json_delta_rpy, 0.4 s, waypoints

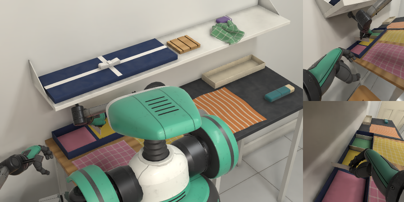R 677 -90 869, 55 1 -83, 1 -100 0, 0, tips 15 39 125, 24 52 126, 6 54 126, -10 41 59, -21 41 54. L 499 179 905, 0 -47 -88, -82 50 -27, 50, tips 15 -14 124, 24 -79 125, 6 -79 125, -10 -40 66, -22 -39 59. Base. Camera -730 531 2119, 67 -44 -60, -55 -83 0

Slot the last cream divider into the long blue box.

{"right": {"position": {"x": -1.5, "y": -4.3, "z": -5.4}, "rotation": {"roll": 1.0, "pitch": -2.3, "yaw": -4.6}, "thumb": {"thumb_x": 0.8, "thumb_y": 6.2, "thumb_z": -2.7}, "index": {"index_x": -1.3, "index_y": -4.3, "index_z": -2.1}, "middle": {"middle_x": -0.3, "middle_y": -2.2, "middle_z": -1.7}, "ring": {"ring_x": -0.1, "ring_y": 0.2, "ring_z": -0.1}, "little": {"little_x": 0.4, "little_y": 0.0, "little_z": -0.1}}, "left": {"position": {"x": 0.0, "y": -0.2, "z": 0.1}, "thumb": {"thumb_x": 0.1, "thumb_y": 0.1, "thumb_z": 0.0}, "middle": {"middle_x": 0.0, "middle_y": 0.0, "middle_z": -0.3}, "ring": {"ring_x": 0.0, "ring_y": -0.1, "ring_z": -0.1}, "little": {"little_x": 0.2, "little_y": 0.0, "little_z": -0.1}}, "base": {"forward": 0.0, "left": 0.2, "turn_left": 0.0}}
